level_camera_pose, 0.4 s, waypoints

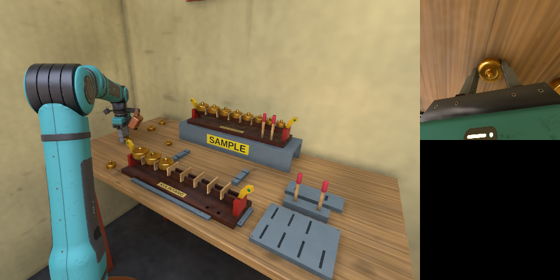R -433 463 1048, 0 100 0, 8 0 100, 50. Base. Camera 479, 1 41 91, 100 -1 0
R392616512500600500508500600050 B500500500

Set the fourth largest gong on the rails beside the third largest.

R393610510500600500503500600040
